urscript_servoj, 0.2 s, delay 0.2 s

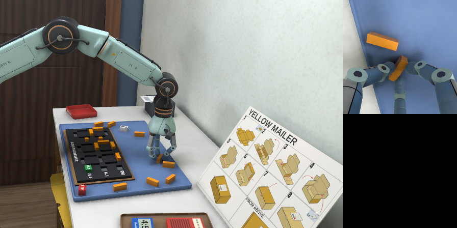R joints 1 42 68 0 61 -158, 603 -10 884, 0 0 -100, -92 39 0, 18, tips 0 -17 147, 15 9 147, -15 9 147. Torso joints 227. Base. Camera 417 -1121 1463, 18 92 -35, 98 -15 10
servoj([0.0169, 0.7324, 1.1799, 0.0057, 1.0559, -2.7607])
rq_move(223)
set_thumb([0.000, -0.017, 0.147])
set_index([0.015, 0.009, 0.147])
set_middle([-0.015, 0.009, 0.147])
set_torso([0.227])
set_base([0.000, 0.000, 0.0000])

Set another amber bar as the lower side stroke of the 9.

servoj([0.0170, 0.7182, 1.1763, 0.0058, 1.0735, -2.7607])
rq_move(232)
set_thumb([0.000, -0.015, 0.146])
set_index([0.012, 0.006, 0.146])
set_middle([-0.012, 0.007, 0.146])
set_base([0.000, 0.000, 0.0001])
